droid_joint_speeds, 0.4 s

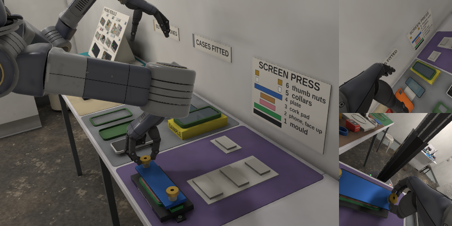R joints 20 74 -104 73 111 -89 -119, 374 -73 69, 0 0 -100, -99 17 0, 24, tips 15 28 124, 24 67 125, 6 66 124, -10 40 65, -21 39 59. L joints 45 67 -45 92 56 -95 6, 556 252 312, 0 -1 -100, -95 31 0, 96, tips 15 12 123, 21 -106 124, 4 -106 125, -13 -107 122, -28 -104 102. Torso joints 666. Base. Camera 107 -877 610, 36 82 -44, 89 -44 -9

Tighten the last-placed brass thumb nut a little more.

[0.00, 0.00, 0.00, 0.00, 0.00, 0.00, 0.00, 0.93, 0.007, 0.053, -0.016, -0.003, -0.015, -0.005, 0.000, -0.015, -0.009, 0.002, 0.000, -0.007, 0.000, -0.001, -0.006, 0.00, 0.00, 0.00, 0.00, 0.00, 0.00, 0.00, 0.00, 0.000, 0.000, 0.000, 0.000, 0.000, 0.000, 0.000, 0.000, 0.000, 0.000, 0.000, 0.000, 0.000, 0.000, 0.000, 0.000, 0.000, 0.000, 0.000]
